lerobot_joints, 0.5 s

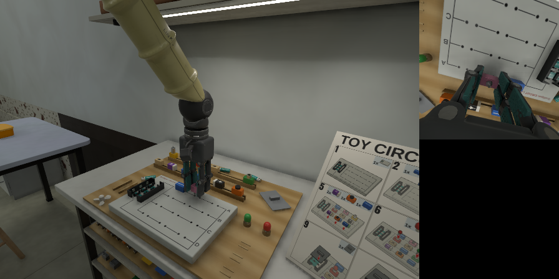R joints 133 9 -23 98 18 -37 -10, 725 -501 873, 0 0 -100, 46 89 0, 33. Torso joints 595. Camera 197 -602 1213, 93 12 -35, 13 -99 1
{"j1.pos": 133.0, "j2.pos": 9.0, "j3.pos": -23.3, "j4.pos": 97.8, "j5.pos": 18.1, "j6.pos": -37.1, "j7.pos": -9.6, "grip.pos": 29, "t1.pos": 595.4}

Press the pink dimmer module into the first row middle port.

{"j1.pos": 131.8, "j2.pos": 9.5, "j3.pos": -22.8, "j4.pos": 97.6, "j5.pos": 18.2, "j6.pos": -36.0, "j7.pos": -9.7, "grip.pos": 22, "t1.pos": 595.4}
